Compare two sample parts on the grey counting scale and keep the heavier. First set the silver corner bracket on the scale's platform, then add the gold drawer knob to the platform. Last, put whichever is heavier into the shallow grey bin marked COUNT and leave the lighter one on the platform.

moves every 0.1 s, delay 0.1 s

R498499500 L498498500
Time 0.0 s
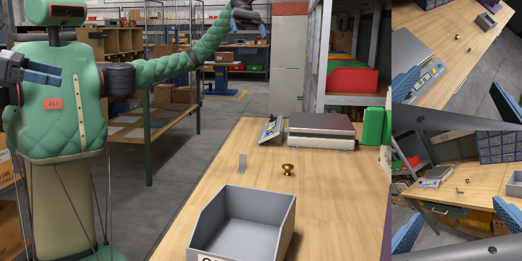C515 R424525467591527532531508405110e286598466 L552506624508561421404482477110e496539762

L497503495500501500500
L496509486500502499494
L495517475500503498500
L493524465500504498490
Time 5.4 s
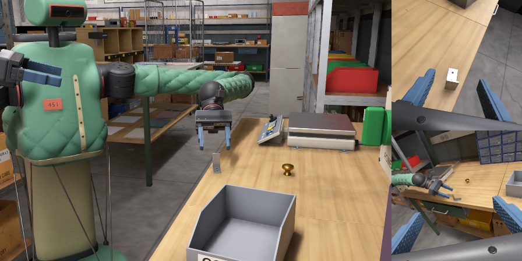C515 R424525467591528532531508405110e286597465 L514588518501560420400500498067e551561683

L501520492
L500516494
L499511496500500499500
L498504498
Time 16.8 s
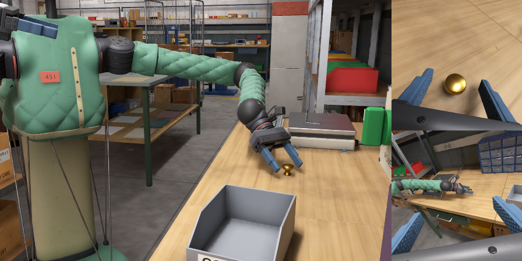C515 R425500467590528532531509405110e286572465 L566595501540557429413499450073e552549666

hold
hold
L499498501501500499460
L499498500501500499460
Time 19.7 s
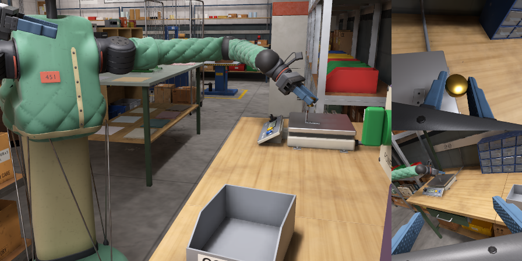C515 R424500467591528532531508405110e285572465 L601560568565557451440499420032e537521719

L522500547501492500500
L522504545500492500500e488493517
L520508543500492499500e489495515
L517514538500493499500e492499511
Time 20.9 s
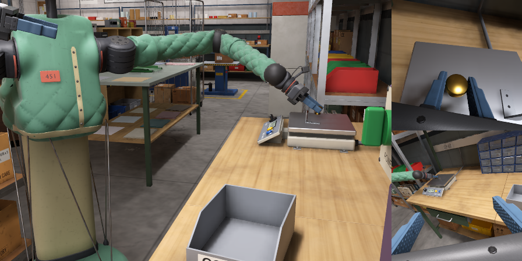C515 R425500467590528532531509405110e285572466 L618575602574558466458500409032e526514734

L498498500
hold
hold
L499501500
L499504500
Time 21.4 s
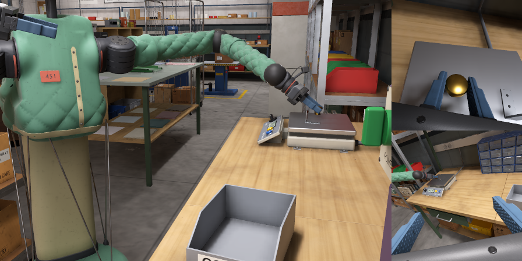C515 R424500467591528532531509405110e285572466 L618575602574558466458500409032e526514734

L499505500
L499504500
L498502500
hold
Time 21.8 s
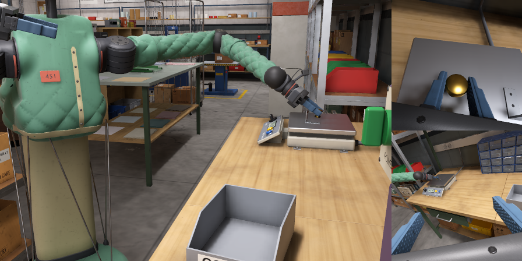C515 R424500467590528532531509405110e285572466 L618578602574558466458500409032e526514733

hold
hold
L499498500500500500531
hold
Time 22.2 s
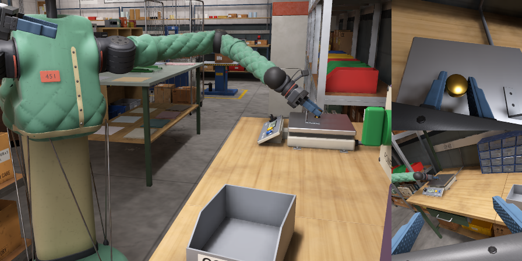C515 R424500467591528532531508405110e285572466 L618578602574558466458500409038e527515733

hold
L499498501
hold
hold
hold
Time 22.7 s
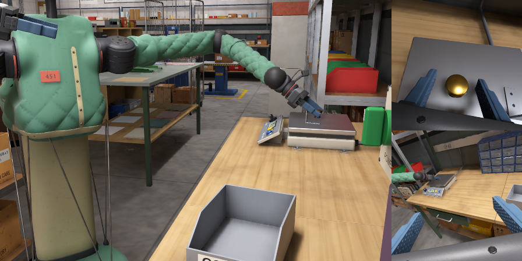C515 R424500467590528532531508405110e285572466 L618578602574558466458500409063e527515733

hold
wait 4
L498498501501500502500
L498498501502500505500
L498499501504499509500
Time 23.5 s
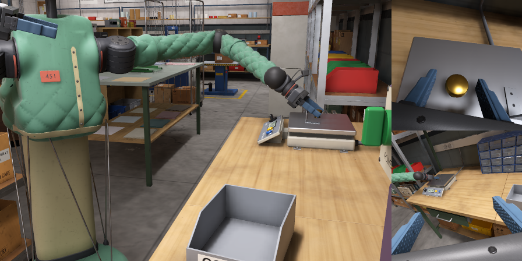C515 R424500467590528532531509405110e285572466 L618579602574559466458500409063e527514733

L498499501505498511500
L497499500505498512500
L497498501505498513500
L496498500505498513500
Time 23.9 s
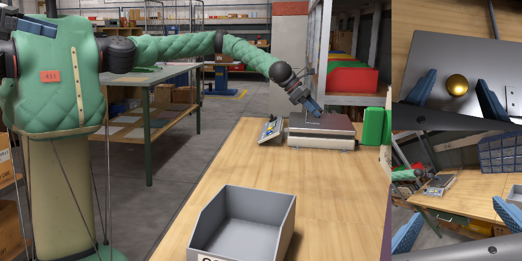C515 R424500467591528532531509405110e285572466 L618579602565571472460500408063e528515731

L497498501505499511500
L498498501504499509500
L498499502503499507500
L497498500502499506500
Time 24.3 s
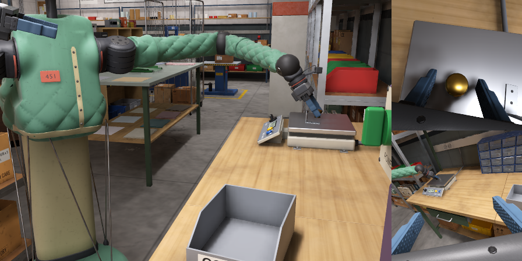C515 R424500467590528532531508405110e285572466 L617579603552583478462499407063e531517727

L498498500502499504500
hold
hold
L498498501500500500500
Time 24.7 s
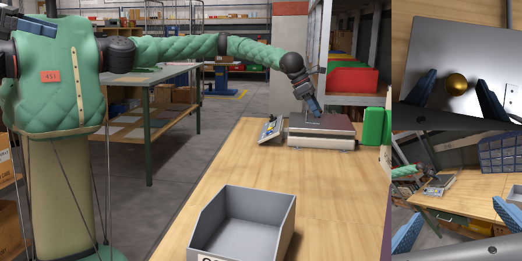C515 R424500467591528532531509405110e285572466 L617579602548586481463500407063e532517725

L498498501500500500460
L498498501500500500460
L499498501500500500460
L499498500500500500460
L499497500500500500490
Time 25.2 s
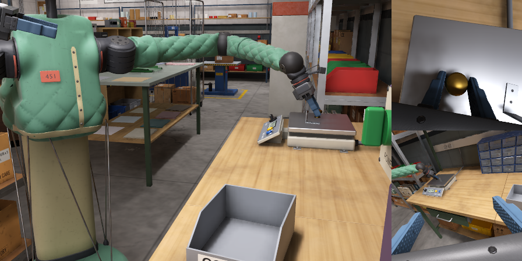C515 R424500467591528532531508405110e285572466 L616579603548586481463500407032e532517725

L498497500500500500490
L499498501500500500490
L499498501
hold
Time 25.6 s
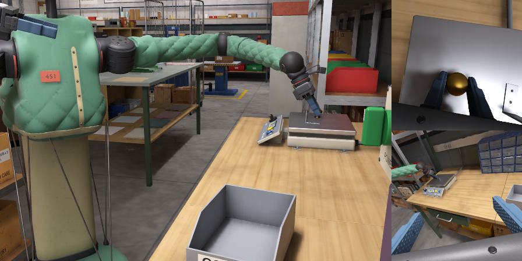C515 R424500467590528532531509405110e285572466 L617579602547586481463500407031e532517725

hold
hold
hold
L498488499
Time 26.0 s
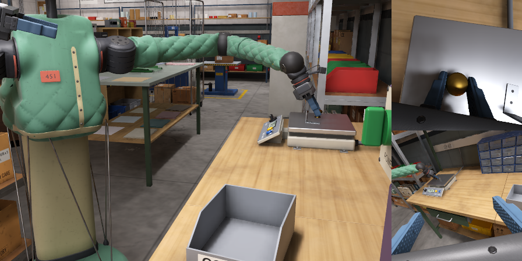C515 R424500467590528532531508405110e285572466 L617579603547586481463500407031e532517725

L496478496
L493468487500501499500
L488465477500502499500
L483466465500503500500
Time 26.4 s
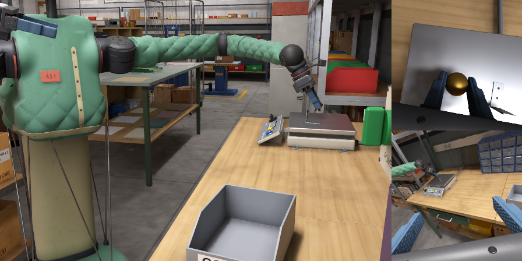C515 R424500467591528532531508405110e285572466 L614569598548586480462500408031e534518723

L480472456500504500500
L478479451500504500500
L477485450500504500500
L476487449500504500500
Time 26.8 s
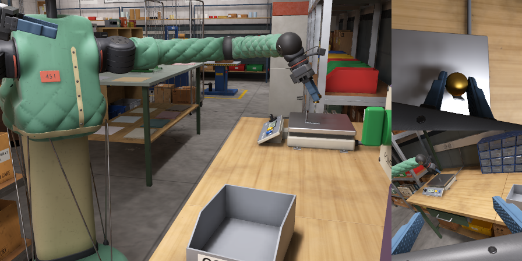C515 R425500467590528532531509405110e285572466 L607561581546586478458500409031e539522715

L476490449500505500500
L475493448500505500500
L476495448499504499500
L475497447499504499500e516515450
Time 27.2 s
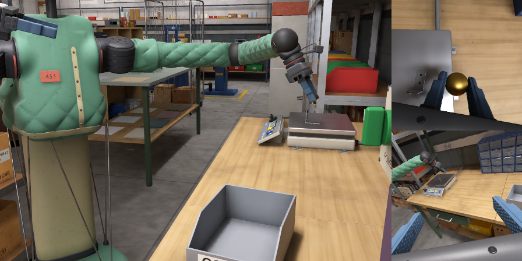C515 R424500467590528532531509405110e285572466 L598558559545586475452500413031e546528698

L475498449500504500500e514513450
L476498448500505500500e513511446
L476500448500505500500e510514447
L476500449500504500500e508514447
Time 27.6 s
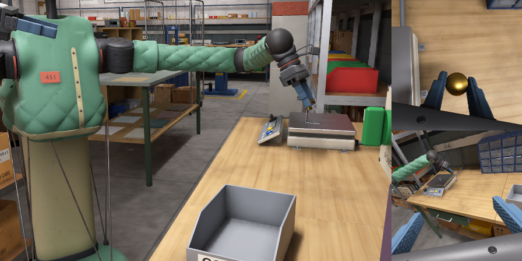C515 R424501467590528532531509405110e285572465 L588558537543586472446500416031e552533679

L475501449499504500500e506513445
L475502449500505499500e505512445
L476500449500505499500
L476500449500504500500
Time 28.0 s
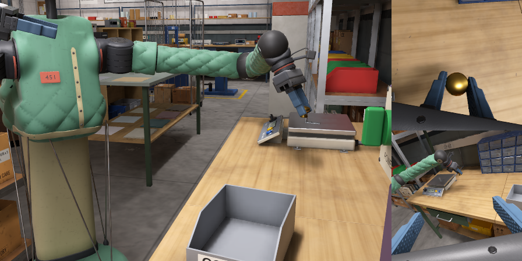C515 R424501467590528532531509405110e285572465 L578560516541586470441500419031e554538659

L475500447499504500500
L476501449499504500500
L476501450500505499500
L475501448500505499500
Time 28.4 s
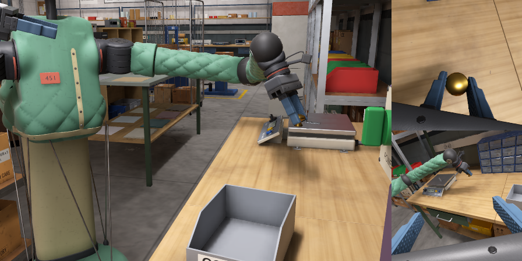C515 R424500467590528532531509405110e286572465 L569561494539586467436499423031e554541639

L476500449499504500500
L476500449499504500500
L476500450500504500500
L475501450500505499500e483500445
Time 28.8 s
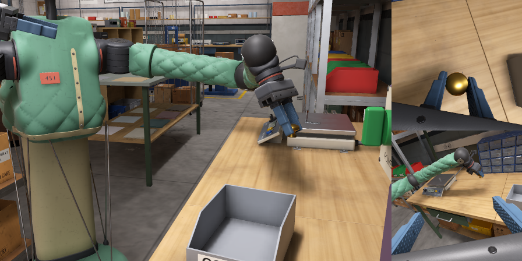C515 R424500467590528532531509405110e286572465 L559562472537586465431500427031e550543618

L476501450499505499500
L477501452499504500500
L478502453499504500500
L478502452499504500500
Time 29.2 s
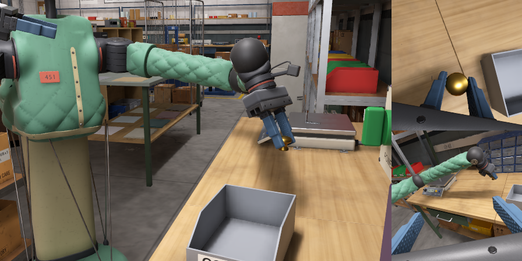C515 R424500467591527532531508405110e285572465 L549563451535586463427500432031e544542598

L478503453499504500500
L479503455500504499500
L479503456500504499500
L479504455499504500500
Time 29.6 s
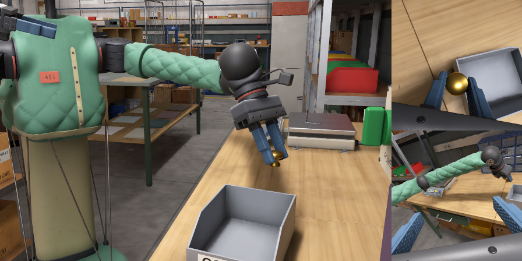C515 R424500467591527532531509405110e285572465 L539566429533586461423500437031e531541575

L480505457499504500500
L482506461499503500500
L485506467499503500500
L488507474
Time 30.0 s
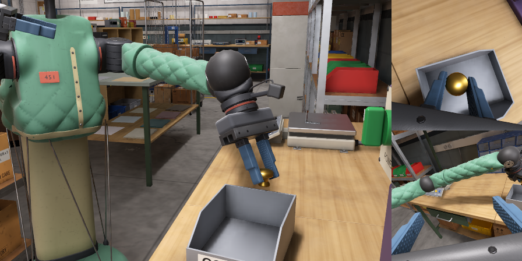C515 R424501467591527532531509405110e285572465 L532569412530586459420500440031e520540561

L490507479499502499500
L494508487
L497507493500501500500
L499504498
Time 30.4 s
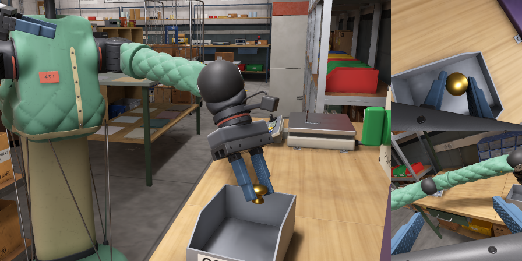C515 R424500467591527532531509405110e285572465 L529573405530586458418500442031e514541555

hold
hold
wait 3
L501498503
L502498503
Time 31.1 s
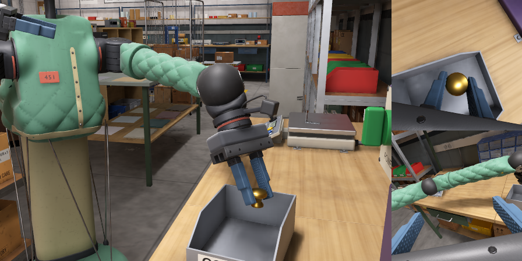C515 R424500467591527532531509405110e285572465 L528573404530586458418500442031e514541554

hold
hold
hold
L500506502
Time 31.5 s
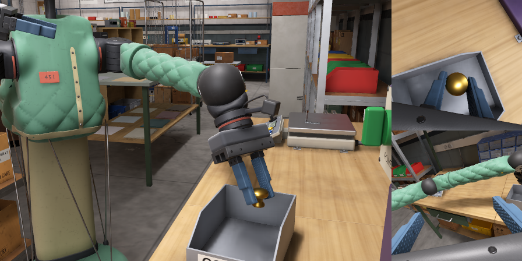C515 R424500467591527532531509405110e285572465 L529573404530586458418500442031e514541555

L500515502
L500526502
L500531502
L499532502
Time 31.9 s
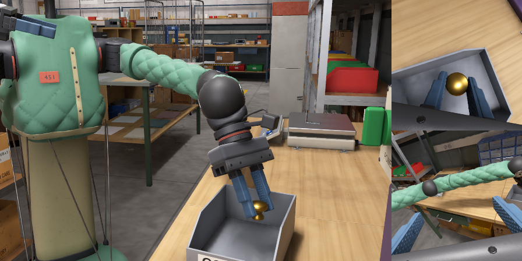C515 R424500467591527532531509405110e285572465 L529581405530586458418500442031e514544555

L499529502
L499522502
L500515502
L501511502
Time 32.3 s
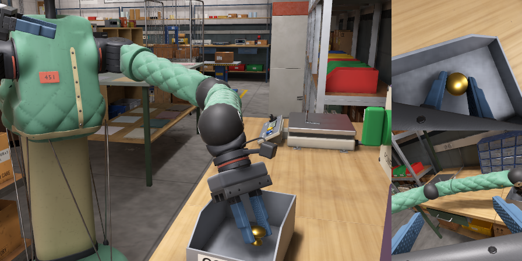C515 R424500467591527532531509405110e285572465 L529594405530586458418500442031e513551556

L500508502
L500504502
hold
hold
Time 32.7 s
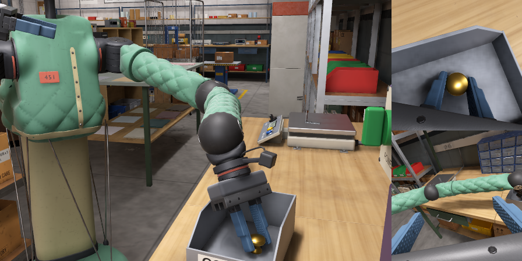C515 R424500467591527532531509405110e285572465 L529596405530586458418500442031e513552556

hold
L500498501500500500524
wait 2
L501498502
hold
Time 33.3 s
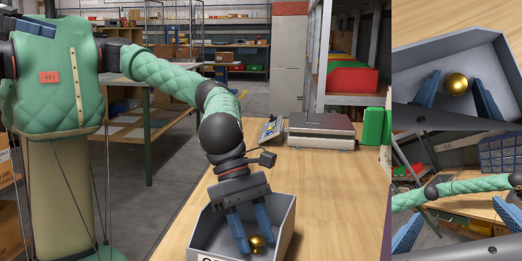C515 R424500467591527532531509405110e285572465 L529596405530586458418500442055e513552556

hold
L500494502
L499487503499500500500
L497477506497500499505
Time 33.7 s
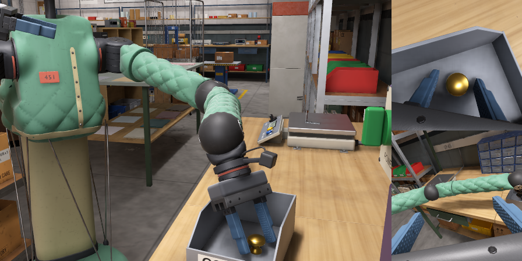C515 R424500467591527532531509405110e285572465 L529595405530586458418500442055e514551556

L494468510496500498500
L492461513494500496513
L489456517492500495500
L487455519491500494508
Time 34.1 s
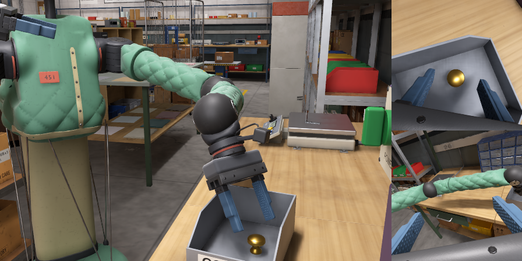C515 R424500467591527532531509405110e285572465 L527584408532582453418499442068e518549560

L487457519492500494500
L488461518492500494507
L489467517492500495500
L490471515493500495504
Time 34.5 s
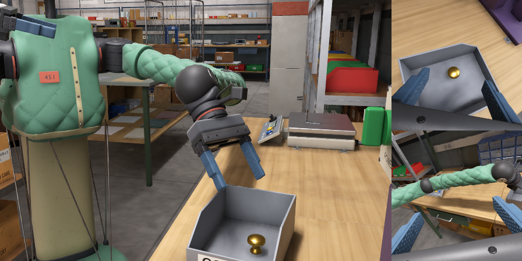C515 R424500467591527532531509405110e285572465 L521565416540572443418499442083e528544571

L492476513495500496500
L493480511496500497503
L496484509496500497500
L497488507
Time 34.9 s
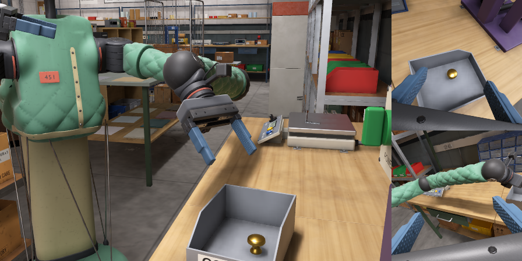C515 R424500467591527532531509405110e285572465 L518557420544565438418500442090e530543574

hold
hold
hold
hold
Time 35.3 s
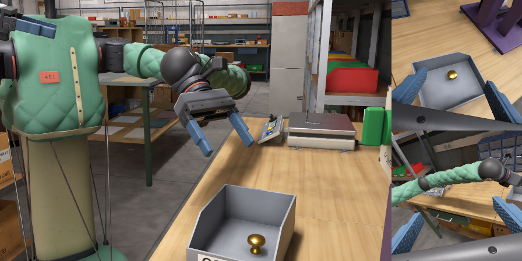C515 R424500467591527532531509405110e285572465 L517555421545563437418500442090e531543575

L500498502499500500500
L499498501
hold
hold
hold
